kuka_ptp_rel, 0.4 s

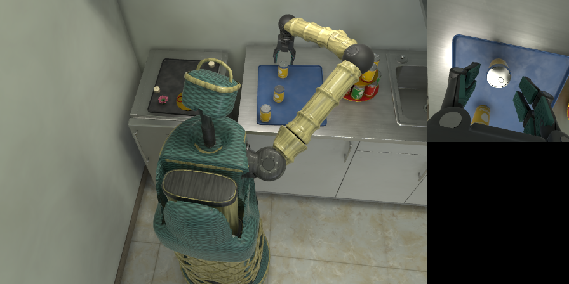R joints 123 35 48 94 -63 -70 43, 804 -211 131, 0 0 -100, 2 -100 0, 72. Torso joints 653. Base. Camera -691 -262 1602, 52 18 -83, 21 -98 -8

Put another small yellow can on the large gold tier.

PTP_REL {A1 -2.23, A2 -0.05, A3 -0.70, A4 0.47, A5 -1.75, A6 2.47, A7 0.79}
SET_torso({t1 1.3})
